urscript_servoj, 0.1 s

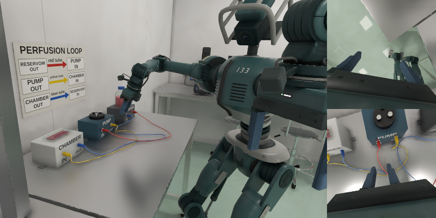R joints 99 58 -99 115 -109 89 -84, 473 -297 163, 29 -25 -93, -64 -77 1, 30. L joints -7 116 13 100 117 -91 15, 380 447 294, 0 0 -100, 0 -100 0, 110. Torso joints 375. Base. Camera 684 646 454, -39 -88 -27, -92 39 5
servoj([1.7203, 1.0182, -1.7321, 1.9988, -1.8995, 1.5526, -1.4637]) # right
rq_move(185) # right
servoj([-0.1135, 2.0261, 0.2318, 1.7429, 2.0350, -1.5890, 0.2559]) # left
rq_move(0) # left
set_torso([0.375])
set_base([0.000, 0.000, 0.0000])

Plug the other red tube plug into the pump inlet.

halt
